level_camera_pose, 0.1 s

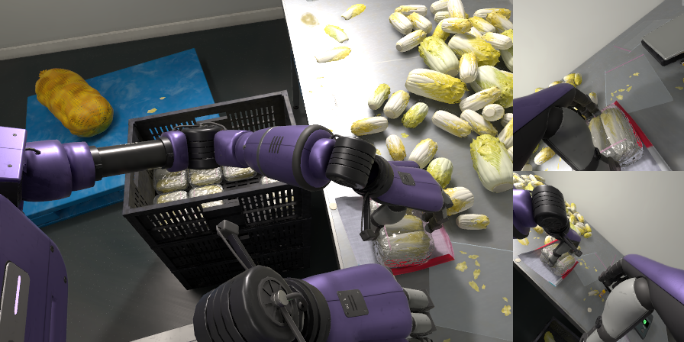R 84 708 163, 0 100 0, 97 0 25, 168, tips 26 -19 216, 37 182 218, 7 183 219, -22 184 213, -49 181 180. L 276 920 433, 1 100 0, -99 1 -14, 123, tips 28 -6 219, 36 -153 221, 7 -157 220, -22 -161 213, -48 -157 190. Camera 1822, -9 82 57, 99 11 0
R521677291500600500597500525168t500500500i500500500m500500500r500500500l500500500 L569730358501600500401501486123t500500500i500500500m500500500r500500500l500500500

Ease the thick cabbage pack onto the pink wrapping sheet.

L569728359502600500401501486158t499519498i500482499m500481499r500484500l500482493
